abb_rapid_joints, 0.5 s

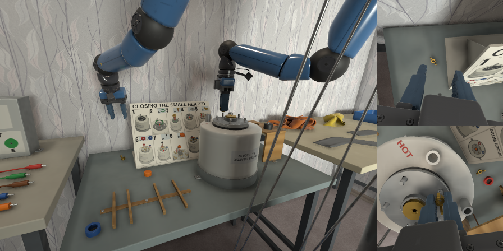R joints -30 11 96 0 -107 -39, 448 -8 270, 0 0 -100, 93 -37 0, 14. L joints 24 34 49 16 -70 -42, 651 402 221, 32 -15 -94, -26 -96 6, 42. Torso joints 839. Base. Camera -169 406 394, 89 -37 -27, -38 -93 2
T_ROB_R: MoveAbsJ [-29.6,11.4,95.7,-0.1,-107.0,-38.7], vmax, fine, tool0;
T_ROB_R: g_MoveTo 14.5;
T_ROB_L: MoveAbsJ [23.7,34.4,48.7,16.2,-69.9,-41.7], vmax, fine, tool0;
T_ROB_L: g_MoveTo 42.5;
Set_torso [839.4];
Set_base [0.0,0.0,0.0];

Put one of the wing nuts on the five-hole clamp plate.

T_ROB_R: MoveAbsJ [-29.5,11.3,94.5,-0.1,-105.8,-38.7], vmax, fine, tool0;
T_ROB_R: g_MoveTo 7.3;
T_ROB_L: MoveAbsJ [23.7,34.5,48.5,16.2,-69.8,-41.7], vmax, fine, tool0;
Set_base [-0.1,0.2,0.0];
